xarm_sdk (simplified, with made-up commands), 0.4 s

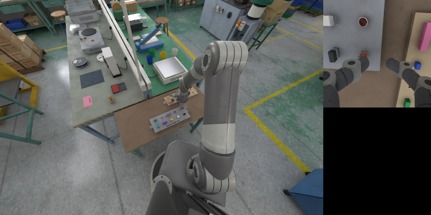R 527 196 65, -1 -1 -100, 70 71 -2, 28, tips 0 -26 174, 30 125 157, 0 26 178, -30 124 157. Base. Head 20 60. Camera 1 179 884, 47 17 -87, 34 -94 0
arm.set_servo_cartesian([527.4, 195.8, 65.0, -179.0, 0.1, 135.3])
arm.set_gripper_position(157)
arm.move_thumb(0.0, -25.8, 174.3)
arm.move_index(30.3, 124.6, 156.9)
arm.move_middle(0.0, 25.6, 177.8)
arm.move_ring(-30.3, 124.4, 157.0)
base.move(0.0, 0.0, 0.0)
head.move(20.1, 60.0)

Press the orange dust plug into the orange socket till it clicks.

arm.set_servo_cartesian([542.2, 199.8, 78.3, -180.1, 0.0, 135.4])
arm.set_gripper_position(180)
arm.move_thumb(0.0, -29.0, 177.1)
arm.move_index(30.3, 124.2, 157.3)
arm.move_middle(0.0, 24.9, 177.7)
arm.move_ring(-30.3, 123.6, 157.2)
